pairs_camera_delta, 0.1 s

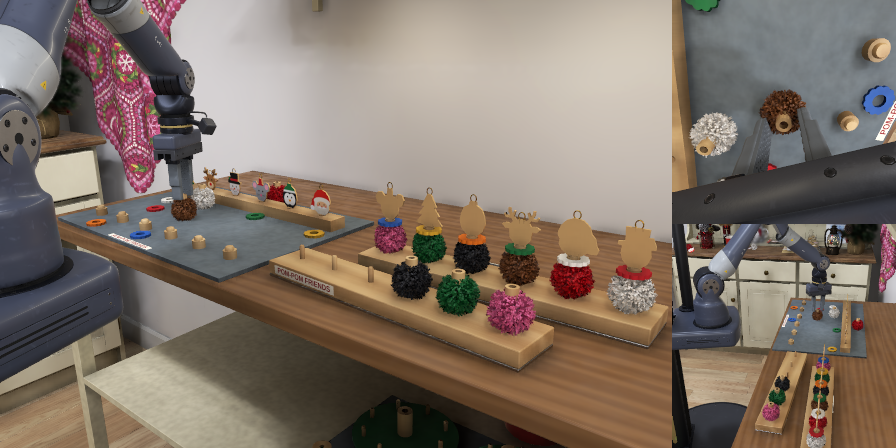R -311 -66 1218, 2 96 28, -27 28 -92, 30. Base. Camera 348, -3 -96 -29

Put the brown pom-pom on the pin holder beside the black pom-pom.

position x=+0 y=+0 z=+0 rotation rx=+0.4 ry=+0.1 rz=-0.3 grip=-3 | base forward=+0 left=+0 turn_left=+0.0
